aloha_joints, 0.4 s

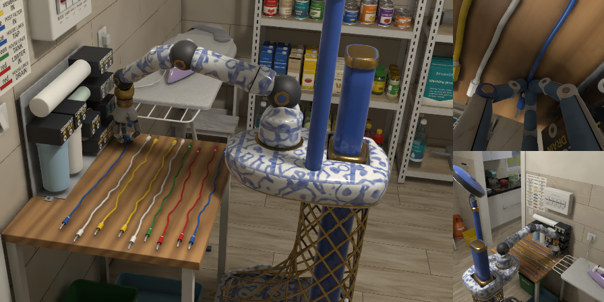R joints 1 71 -27 61 30 55 -29, 643 -153 13, 0 -2 -100, 100 0 0, 1, tips 0 -12 144, 8 4 143, -1 5 141. Torso joints 582. Base. Camera -39 1747 1075, 14 -87 -48, -98 -18 4
[0.022, 1.234, -0.469, 1.057, 0.530, 0.956, -0.512, 0.01, 0.000, -0.012, 0.144, 0.008, 0.004, 0.143, -0.001, 0.005, 0.141, 0.582, 0.000, 0.000, 0.000]

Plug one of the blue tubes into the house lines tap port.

[0.006, 1.214, -0.497, 1.081, 0.554, 0.964, -0.529, 0.02, 0.000, 0.004, 0.135, -0.010, -0.006, 0.130, 0.011, -0.006, 0.131, 0.582, 0.000, 0.000, 0.000]
